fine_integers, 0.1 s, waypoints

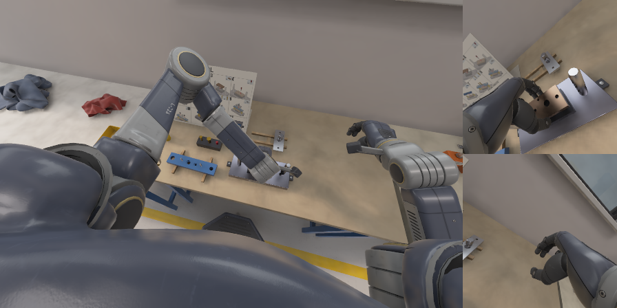R 472 -308 253, 34 -2 -94, 94 -5 34, 30, tips 15 24 125, 24 69 125, 7 70 125, -10 40 66, -22 39 59. L 390 -46 85, -1 0 -100, -100 -1 1, 50, tips 16 -15 124, 24 -81 125, 6 -80 125, -10 -43 56, -22 -41 51. Base. Head 14 62. Camera 96 14 691, 45 12 -88, 24 -97 0
47182,-30818,25333,20875,19698,3427,3007,1509,2419,12462,2371,6892,12513,656,6961,12537,-990,4026,6567,-2162,3891,5914,39034,-4591,8509,22244,-22081,-153,5012,1552,-1536,12446,2388,-8051,12530,602,-8047,12533,-1011,-4330,5569,-2174,-4146,5099,0,0,0,2475,10818

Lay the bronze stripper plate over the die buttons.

47247,-30825,25293,20777,19803,3452,3047,1442,2372,12464,2359,6800,12515,652,6996,12539,-1000,3994,6514,-2111,3922,5921,39083,-4785,7709,22229,-22106,-143,3643,1732,-4416,11731,2277,-6574,12324,558,-6477,12130,-1024,-4360,5541,-2135,-4144,5104,79,-29,4,2473,10641
